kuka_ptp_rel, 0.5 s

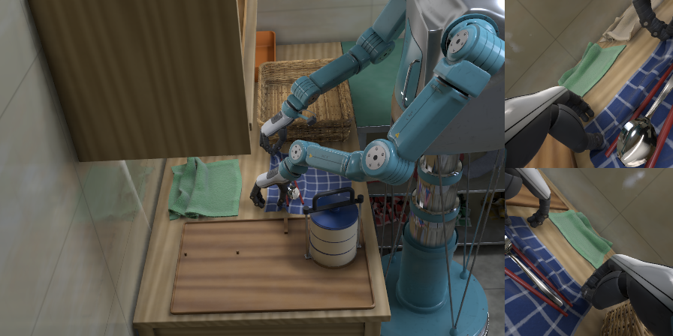R joints 23 18 -45 81 5 -54 38, 480 -124 39, 0 0 -100, 99 14 0, 0, tips 14 49 120, 19 55 125, 4 55 124. L joints 37 16 -70 68 7 -47 59, 494 85 15, 0 0 -100, -99 14 0, 34, tips 15 -24 124, 21 -73 125, 4 -73 125. Torso joints 454. Base. Camera 434 1413 1221, 6 -78 -63, -100 -2 -7

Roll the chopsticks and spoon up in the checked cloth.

R: PTP_REL {A1 -0.04, A2 0.03, A3 0.01, A4 0.08, A5 -0.02, A6 -0.03, A7 0.02}
L: PTP_REL {A1 -0.52, A2 0.59, A3 0.04, A4 1.28, A5 -0.47, A6 -0.52, A7 0.36}
L: GRIP(4.1)
L: SET_thumb({thumb_x 1.6, thumb_y -25.6, thumb_z -6.2})
L: SET_index({index_x -0.8, index_y 15.8, index_z -3.3})
L: SET_middle({middle_x 0.0, middle_y 7.5, middle_z -2.6})
